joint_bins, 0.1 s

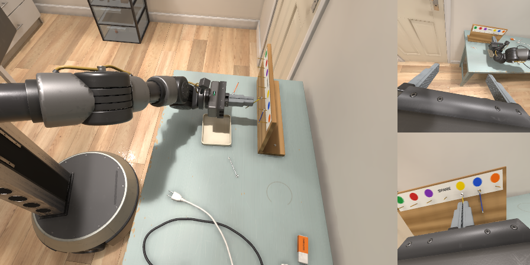R joints 73 -11 -134 46 -19 -78 -29, 768 -50 109, 96 -27 5, -27 -96 0, 1. L joints 37 98 -23 139 -45 -4 -67, 446 387 330, 70 -36 -62, -46 -89 0, 110. Torso joints 748. Base. Camera 550 -484 642, 8 54 -84, 99 -14 0

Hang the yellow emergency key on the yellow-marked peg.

127 128 127 126 129 130 128 0 128 128 128 128 128 128 128 255 128 128 128 128
